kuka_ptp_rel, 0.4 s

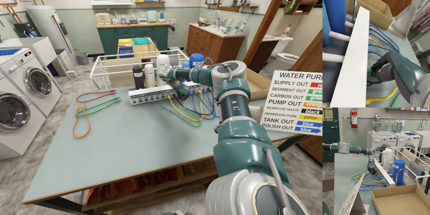R joints 100 55 -122 66 -104 96 -35, 536 -523 894, 12 -10 -99, -67 -74 -1, 1, tips 15 36 125, 25 50 126, 6 53 127, -10 43 56, -22 42 51. Torso joints 653. Base. Head -36 43. Camera 115 -51 1380, 59 -43 -68, -59 -81 0

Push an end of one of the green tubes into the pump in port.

PTP_REL {A1 -0.53, A2 -1.29, A3 0.42, A4 -2.31, A5 0.77, A6 0.38, A7 0.44}
GRIP(0.0)
SET_base({forward -0.4, left 0.2, turn_left -0.06})
